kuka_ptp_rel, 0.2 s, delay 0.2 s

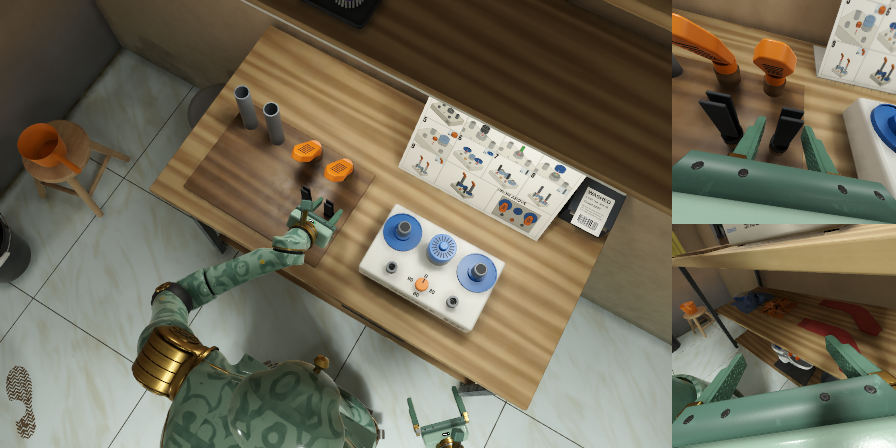R joints -25 20 4 84 132 -53 72, 287 -258 702, 68 63 -37, 70 -71 5, 110. L joints 19 31 -35 107 14 -65 -117, 552 213 870, 82 -3 -57, -4 -100 0, 50. Torso joints 355. Base. Camera 144 -47 2266, 26 15 -95, 51 -86 0

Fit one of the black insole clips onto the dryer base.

L: PTP_REL {A1 0.04, A2 -0.02, A3 -0.06, A4 -0.15, A5 -0.08, A6 0.15, A7 0.00}
L: GRIP(0.3)
